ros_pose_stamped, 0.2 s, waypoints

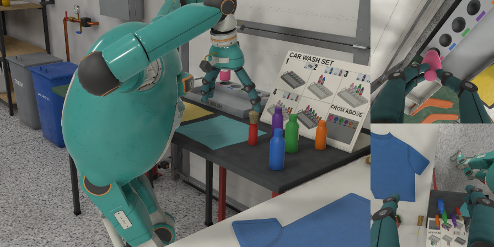R 289 -429 1115, 14 16 -98, -77 63 0, 126, tips 0 -75 146, 12 74 147, -12 74 147. L 333 742 990, -2 2 -100, -23 -97 -2, 14, tips 0 15 145, 12 -14 146, -12 -19 147. Base. Camera 218 -1568 1468, -3 94 -34, 100 3 -1
right_pose: {position: {x: 0.2890, y: -0.4288, z: 1.1148}, orientation: {x: -0.426, y: 0.899, z: 0.045, w: 0.097}}
right_gripper: {position: 0.1261}
right_thumb: {thumb_x: 0.0000, thumb_y: -0.0749, thumb_z: 0.1456}
right_index: {index_x: 0.0115, index_y: 0.0736, index_z: 0.1467}
right_middle: {middle_x: -0.0115, middle_y: 0.0736, middle_z: 0.1467}
left_pose: {position: {x: 0.3328, y: 0.7425, z: 0.9898}, orientation: {x: -0.993, y: 0.115, z: 0.013, w: 0.010}}
left_gripper: {position: 0.0140}
left_thumb: {thumb_x: 0.0000, thumb_y: 0.0150, thumb_z: 0.1451}
left_index: {index_x: 0.0115, index_y: -0.0135, index_z: 0.1459}
left_middle: {middle_x: -0.0115, middle_y: -0.0187, middle_z: 0.1467}
base: {forward: 0.0000, left: 0.0000, turn_left: 0.000}

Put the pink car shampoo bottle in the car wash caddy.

right_pose: {position: {x: 0.2889, y: -0.4291, z: 1.1147}, orientation: {x: -0.426, y: 0.899, z: 0.045, w: 0.097}}
left_pose: {position: {x: 0.3332, y: 0.7422, z: 0.9908}, orientation: {x: -0.993, y: 0.118, z: 0.012, w: 0.013}}
left_gripper: {position: 0.0000}
left_thumb: {thumb_x: 0.0000, thumb_y: -0.0107, thumb_z: 0.1314}
left_index: {index_x: 0.0115, index_y: 0.0050, index_z: 0.1373}
left_middle: {middle_x: -0.0115, middle_y: 0.0041, middle_z: 0.1369}
base: {forward: -0.0002, left: 0.0000, turn_left: 0.000}
